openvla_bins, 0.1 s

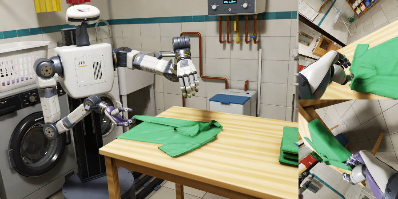R -86 73 1495, 90 -24 -36, 27 96 2, 25, tips 15 27 124, 21 66 125, 4 67 125, -12 67 122, -27 69 109. L 152 -24 1284, 21 96 18, 11 -21 97, 27, tips 15 -26 124, 21 -68 125, 4 -68 125, -13 -68 122, -28 -70 109. Base. Camera 1314, -7 -96 -28

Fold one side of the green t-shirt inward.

128 128 128 128 128 128 66 128 128 128 128 128 128 128 128 128 128 128 128 128 128 128 128 128 128 128 128 128 71 128 128 128 128 128 128 128 128 128 128 128 128 128 128 128 128 128 128
